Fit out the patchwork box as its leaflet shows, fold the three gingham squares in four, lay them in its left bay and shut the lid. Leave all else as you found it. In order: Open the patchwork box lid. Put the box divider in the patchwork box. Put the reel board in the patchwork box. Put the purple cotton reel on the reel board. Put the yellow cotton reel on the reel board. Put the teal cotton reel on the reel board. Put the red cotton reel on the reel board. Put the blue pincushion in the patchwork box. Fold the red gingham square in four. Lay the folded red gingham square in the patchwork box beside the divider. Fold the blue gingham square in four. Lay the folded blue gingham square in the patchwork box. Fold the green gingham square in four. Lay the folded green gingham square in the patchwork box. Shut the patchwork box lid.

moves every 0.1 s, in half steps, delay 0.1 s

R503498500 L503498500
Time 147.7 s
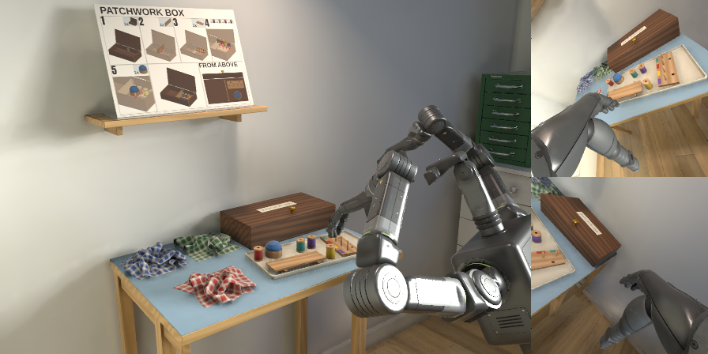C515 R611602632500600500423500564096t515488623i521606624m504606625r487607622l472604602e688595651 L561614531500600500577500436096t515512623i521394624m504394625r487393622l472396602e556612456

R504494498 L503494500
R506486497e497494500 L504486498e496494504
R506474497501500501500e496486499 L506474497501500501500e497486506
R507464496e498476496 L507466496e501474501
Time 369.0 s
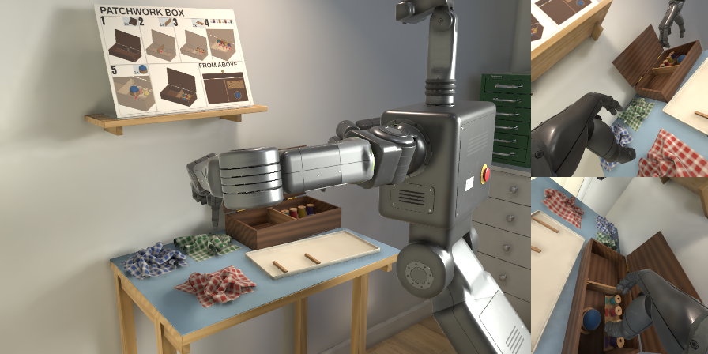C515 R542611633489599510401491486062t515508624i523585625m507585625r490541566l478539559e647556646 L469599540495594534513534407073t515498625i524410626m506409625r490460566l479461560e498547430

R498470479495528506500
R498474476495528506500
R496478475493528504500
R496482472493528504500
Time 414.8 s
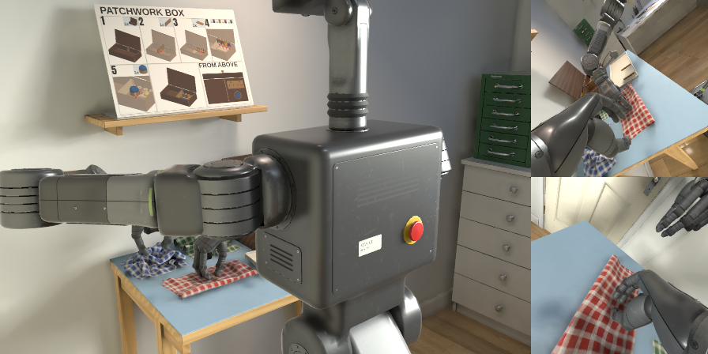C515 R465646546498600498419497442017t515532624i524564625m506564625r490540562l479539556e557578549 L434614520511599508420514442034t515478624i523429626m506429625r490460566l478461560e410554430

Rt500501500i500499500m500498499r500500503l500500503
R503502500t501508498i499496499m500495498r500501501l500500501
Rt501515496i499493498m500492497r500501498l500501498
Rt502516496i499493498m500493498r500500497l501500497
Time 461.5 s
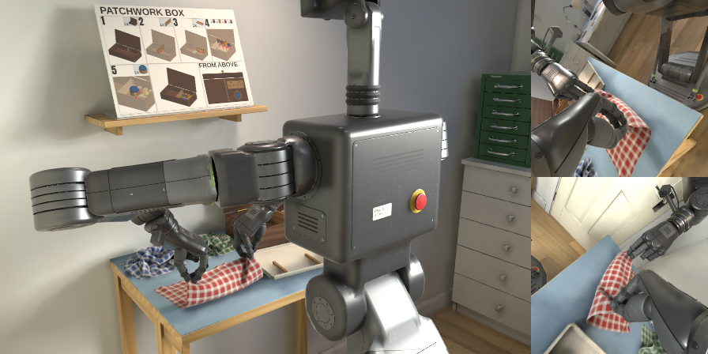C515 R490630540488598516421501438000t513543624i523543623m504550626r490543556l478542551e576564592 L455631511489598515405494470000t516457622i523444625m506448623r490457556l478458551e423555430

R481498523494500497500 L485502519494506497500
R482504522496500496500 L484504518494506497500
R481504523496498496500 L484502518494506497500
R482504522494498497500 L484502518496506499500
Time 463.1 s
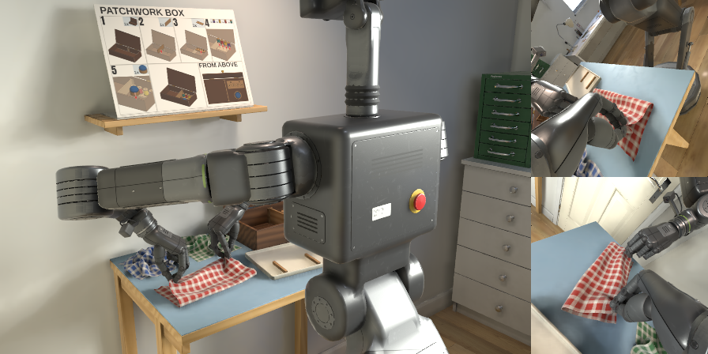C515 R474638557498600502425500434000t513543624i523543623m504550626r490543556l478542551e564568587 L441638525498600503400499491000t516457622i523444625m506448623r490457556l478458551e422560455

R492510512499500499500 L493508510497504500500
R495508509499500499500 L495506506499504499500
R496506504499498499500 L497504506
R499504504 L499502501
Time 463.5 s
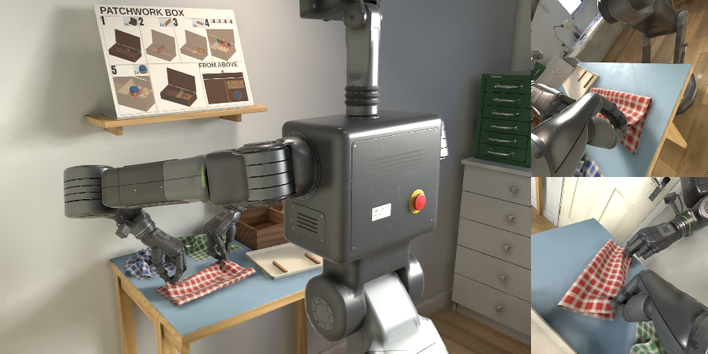C515 R471640560499600501425500434000t513543624i523543623m504550626r490543556l478542551e562571585 L439640527499600501400500494000t516457622i523444625m506448623r490457556l478458551e422561460

R500502503 L500500500499502501500
L500500500
L501498501500500500500
L503498500
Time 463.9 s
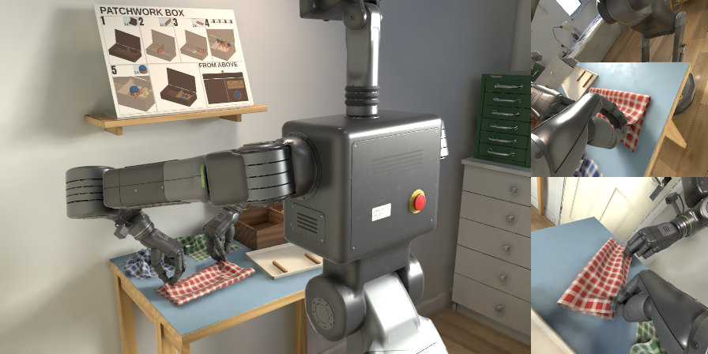C515 R471641561500600500426500433000t513543624i523543623m504550626r490543556l478542551e561572585 L439641528499600500400499495000t516457622i523444625m506448623r490457556l478458551e423562461

hold
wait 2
R501496499 L504496498
hold
hold
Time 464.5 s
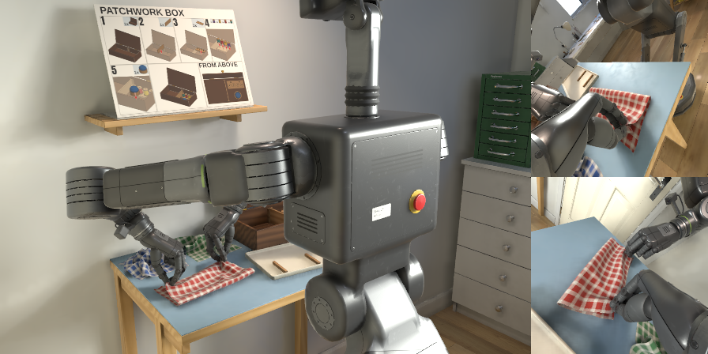C515 R471641560500600500426500433000t513543624i523543623m504550626r490543556l478542551e561572585 L439641528500600500400500495000t516457622i523444625m506448623r490457556l478458551e423562461

R504498498499500499500
hold
hold
hold
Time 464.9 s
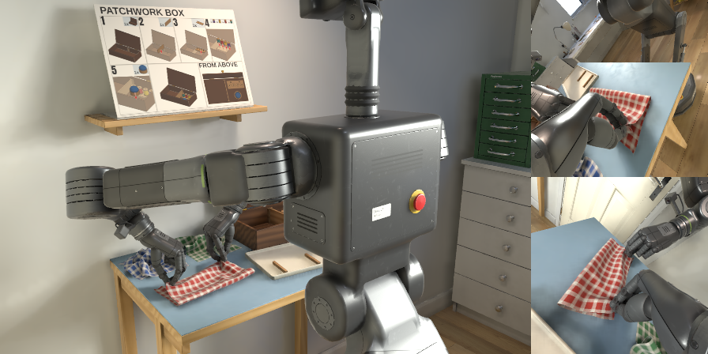C515 R471641560500600500426500433000t513543624i523543623m504550626r490543556l478542551e561572585 L439641527500600500400500495000t516457622i523444625m506448623r490457556l478458551e423562461

R501498501 L501498501
R500498503 L500498503
R497498506 L496498507
R496498507 L496498510
R497498506 L496498510
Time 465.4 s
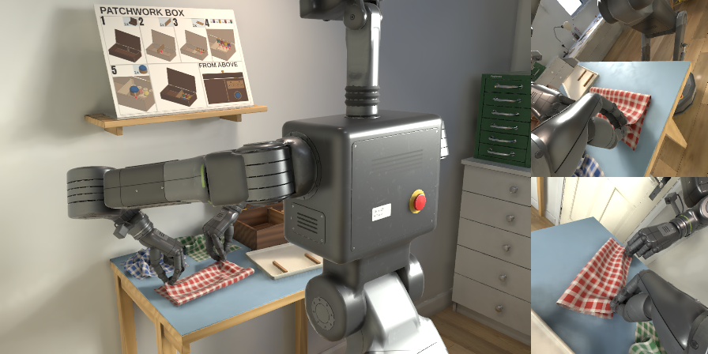C515 R470641561500600500426500433000t513543624i523543623m504550626r490543556l478542551e560572584 L438641529500600500400500495000t516457622i523444625m506448623r490457556l478458551e423562462

R499498504 L496498507
R500500503 L499500504
R503504500 L501502501
R504506498 L504504498
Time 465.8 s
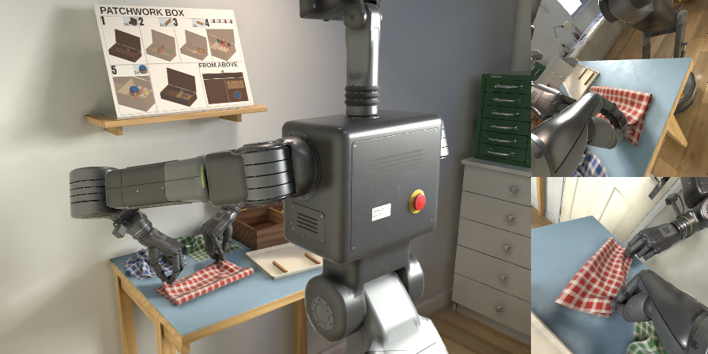C515 R469642562500600500426500433000t513543624i523543623m504550626r490543556l478542551e560573584 L437642530500600500400500495000t516457622i523444625m506448623r490457556l478458551e423563463

R506508497 L504508496
R506508497 L505508494
R506508497 L507508493
R506506497 L508506494
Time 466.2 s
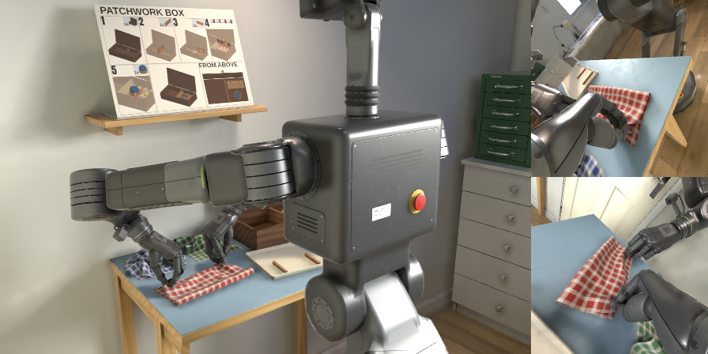C515 R470644562500600500426500433000t513543624i523543623m504550626r490543556l478542551e560574584 L438643529500600500400500495000t516457622i523444625m506448623r490457556l478458551e423564463

R504504496 L507504493
R504502496 L505500494
Ri498496498 L504500496
R507500501t503511496i499501500m502494496r500499502l500499501 L500500497t500495498i500504499m500500499r500501502l500501501
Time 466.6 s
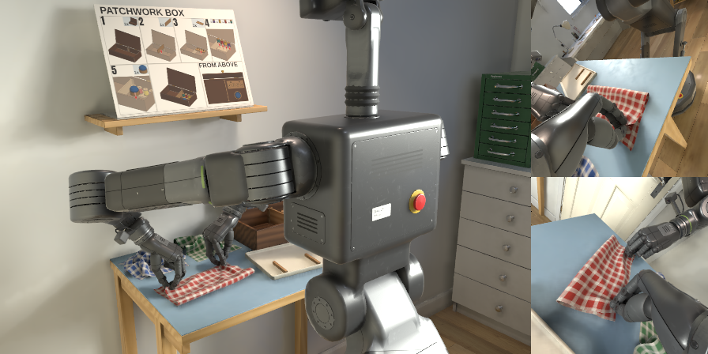C515 R470645561500600500426500433000t513543624i523543623m504550626r490543556l478542551e560575583 L438645528500600500400500495000t516457622i523444625m506448623r490457556l478458551e423564462

R507498504t502499499i501509502m502504498r500499504l501499503 L496498499t499504501i501499500m500495501r500502507l501501503
R506498503t502491500i501515503m502510499r500497507l501498507 Lt499510502i501496501m500491502r500502506l501503506
Rt501498500i502509502m501501499r500498508l500499505 Ll501502507
R504498501t501494501i500508500m500503500l500499502 L500498500t499512502i500492501m500491502r500500502
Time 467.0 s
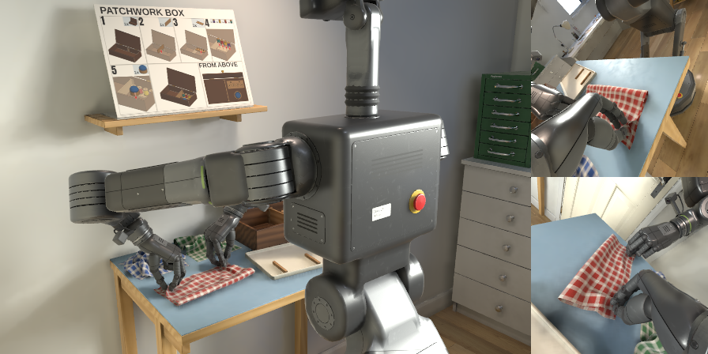C515 R471645561500600500426500433001t515539624i524552626m506557625r490541561l479540556e561575584 L438645528500600500400500495006t515463623i524441625m506441624r490459562l479461555e423564462

R507498504t500492500i499510499m500507500r500500502l500500502 L497498500t500507501i500494500m500494501r500500502
Rt500490500i499511500m500510500r500500501 L497496500r500500502
R504498501t500499500i500502500m500501500 L500496500t500501500i500499500m500500499r500500502l500500501
R504498501t500497500i500503500m500502500l500500501 L499496499t500505500i500496500m500496500r500500502
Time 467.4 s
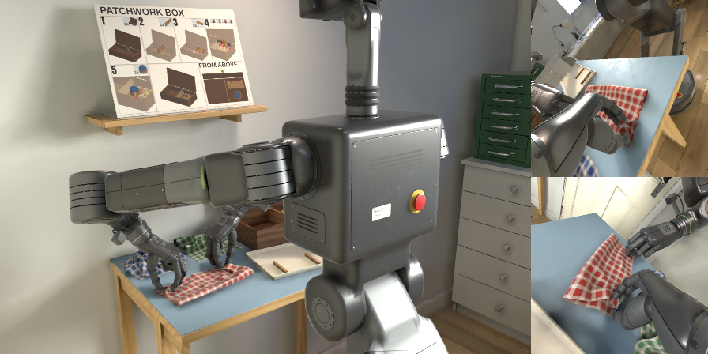C515 R472645562500600500426500433018t515531624i524563625m506564625r490540565l478540558e561575584 L437645528500600500400500495022t515471625i524435625m506434626r490459564l479461559e423564462

R507498504t500494500i500506500m500506500 L496498499i500496500m500496500
hold
Rl501499501
hold
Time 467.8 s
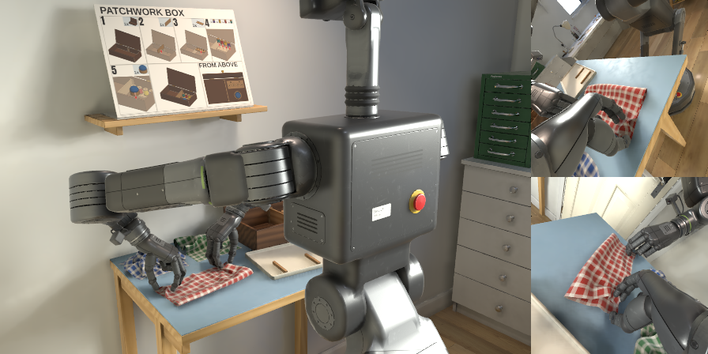C515 R472645563500600500426500433028t515526624i524569626m506568625r490540566l478540559e562575584 L436645528500600500400500495030t515476625i524431625m506431625r490460566l479461560e423565462

hold
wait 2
R503492500e499490501 L503492500
R503486500 L503486500
R503480500 L501480499
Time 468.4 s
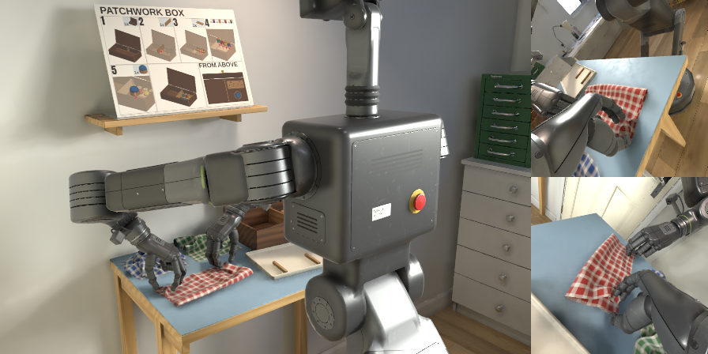C515 R472644563500600500426500433030t515525624i524569626m506569625r490540566l479539560e562574584 L436644528500600500400500495030t515476625i524431625m506431625r490459566l479461560e423564462

R504476498 L501474499e497484497
R503470500 L503470500e497482497
R501470501 L503470500e497484497
R501470499 L503472500
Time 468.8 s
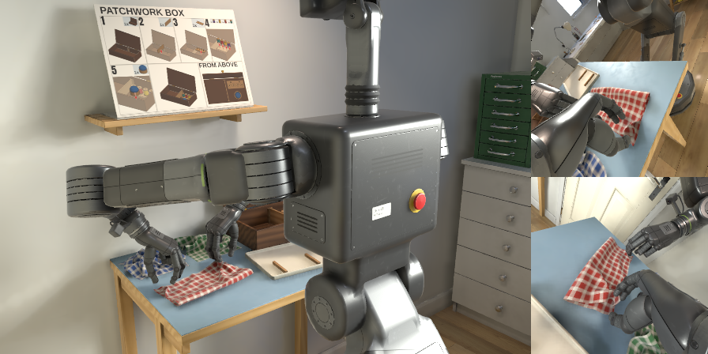C515 R472639563500600500426500433030t515525624i524569626m506569625r490540566l479539560e563571585 L436639528500600500400500495030t515476625i524431625m506431625r490459566l479461560e423561461

R501470499 L503472500
R503470500 L501470499
R503474500 L501472499
R503478500 L503476500
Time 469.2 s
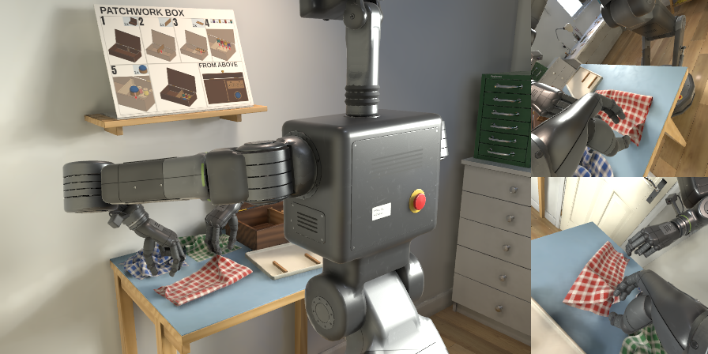C515 R472634563500600500426500433030t515525624i524569626m506569625r490540566l479539560e563568587 L436634528500600500400500495030t515476625i524431625m506431625r490460566l479461560e422559460

R503484500 L503482500
R503490500
L503496500
hold
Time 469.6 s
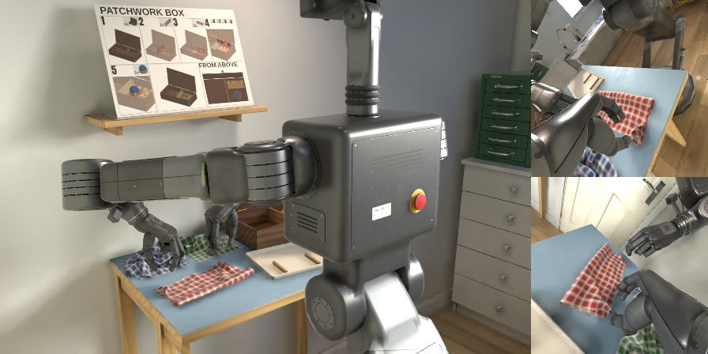C515 R472631563500600500426500433030t515525624i524569626m506569625r490540566l479539560e563567587 L436631528500600500400500495030t515476625i524431625m506431625r490459566l479461560e422557459

hold
Rt500498500i500501500m500502500 L504498498500498500500t500496500i500501500m500501500
L507496498500496500500t501492498i500503499m500503499r500500499l500500499
Ri500501500m500501500 L510496495500494500500t500497500i500502500m500503500r500500501l501500500
L513496495500490500500t500496499i500502500m500502499r500501500
